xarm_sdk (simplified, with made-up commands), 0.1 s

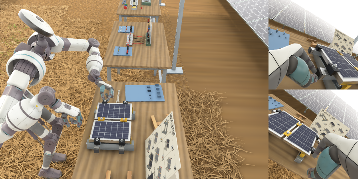R 443 -529 215, 0 0 -100, 100 -1 0, 23, tips 21 28 153, 22 89 155, 9 54 93. L 584 -87 73, 3 -85 -53, -100 -1 -4, 0, tips 20 -43 153, 26 -65 153, 9 -55 92. Base. Camera 799 -1634 1232, 0 83 -56, 100 2 2
right.set_servo_cartesian([443.0, -529.5, 214.7, 179.8, 0.3, 89.7])
right.set_gripper_position(167)
right.move_thumb(21.2, 27.7, 153.0)
right.move_index(22.0, 88.6, 155.0)
right.move_middle(8.6, 54.3, 92.5)
left.set_servo_cartesian([584.5, -86.6, 72.9, -175.8, -58.2, -93.0])
left.set_gripper_position(0)
left.move_thumb(20.1, -42.5, 152.8)
left.move_index(25.8, -65.2, 153.4)
left.move_middle(8.9, -54.7, 92.2)
base.move(0.0, 0.0, 0.0)

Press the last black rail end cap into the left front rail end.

right.set_servo_cartesian([443.2, -531.6, 213.5, 179.8, 0.1, 89.7])
right.set_gripper_position(168)
right.move_thumb(21.1, 27.9, 153.0)
right.move_index(21.8, 88.6, 155.0)
right.move_middle(8.6, 54.5, 92.2)
left.set_servo_cartesian([583.3, -91.8, 71.9, -175.9, -58.2, -93.3])
left.set_gripper_position(4)
left.move_thumb(21.2, -44.5, 152.8)
left.move_index(23.8, -75.2, 156.4)
left.move_middle(8.9, -54.8, 92.4)
base.move(0.0, 0.1, 0.0)
